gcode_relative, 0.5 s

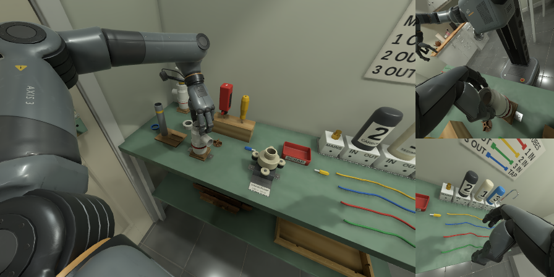R 481 -266 233, 0 0 -100, 87 -49 0, 74, tips 17 1 123, 28 92 125, 6 92 124, -13 40 67. L 506 289 145, -1 2 -100, 51 86 1, 51, tips 17 -13 123, 27 -81 125, 6 -80 125, -13 -40 66. Base. Camera 124 41 484, 65 36 -66, 49 -87 0

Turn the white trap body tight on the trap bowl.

T1 G91 G1 X0.0 Y0.0 Z0.0 A0.0 B0.0 C0.0 S73.7
T2 G91 G1 X0.9 Y-0.3 Z-0.8 A0.5 B-0.9 C59.6 S50.5
T2 M100 (ring) 0.3 0.1 1.3
